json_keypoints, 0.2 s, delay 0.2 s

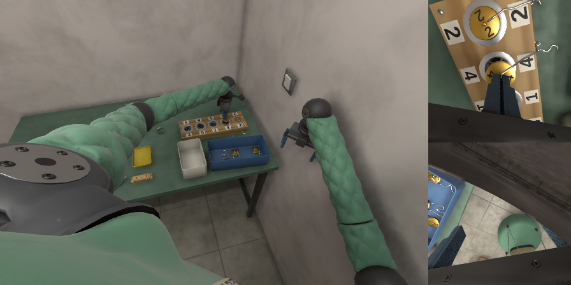R 736 76 248, 0 0 -100, 0 -100 0, 110. L 893 516 91, 0 0 -100, -93 -38 0, 2. Camera 131 51 901, 53 38 -76, 58 -82 0
{"right": {"points": [736.1, 76.5, 367.9, 736.0, 141.4, 247.9, 736.0, 11.4, 247.9]}, "left": {"points": [892.8, 515.9, 210.9, 883.1, 511.8, 90.9, 903.2, 520.0, 91.0]}}

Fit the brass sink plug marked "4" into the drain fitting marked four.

{"right": {"points": [736.1, 76.4, 367.7, 736.1, 141.5, 247.7, 736.1, 11.5, 247.7]}, "left": {"points": [895.5, 521.2, 193.4, 886.5, 517.3, 73.4, 905.0, 524.9, 73.5]}}
